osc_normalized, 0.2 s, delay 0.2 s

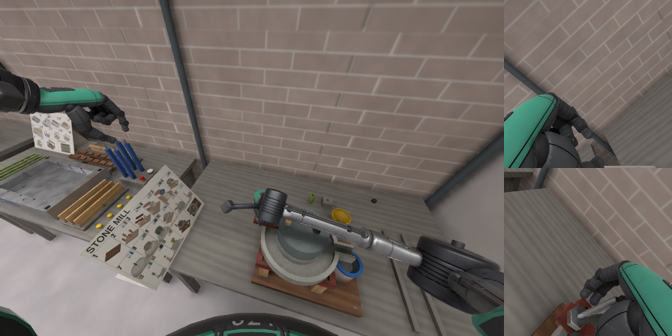R 401 -27 294, 0 0 -100, 100 1 0, 42, tips 15 18 124, 24 75 125, 6 75 125, -10 40 66, -21 39 59. L 448 331 579, 23 -11 -97, -88 41 -26, 13, tips 15 -27 124, 15 -68 125, 7 -43 74, -10 -40 66, -22 -39 59. Base. Head 0 42. Camera 84 1 792, 74 0 -67, 0 -100 0

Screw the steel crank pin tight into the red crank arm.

[0.006, 0.005, -0.001, -0.009, 0.002, 0.565, 0.13, 0.000, 0.000, 0.000, 0.000, 0.000, 0.000, 0.000, 0.000, 0.000, 0.000, 0.000, 0.000, 0.000, 0.000, 0.000, 0.000, 0.000, 0.000, 0.000, 0.000, 0.000, 0.72, 0.000, 0.000, 0.000, 0.000, 0.000, 0.000, 0.000, 0.000, 0.000, 0.000, 0.000, 0.000, 0.000, 0.000, 0.000, 0.000, 0.000, 0.000, 0.000, 0.000]
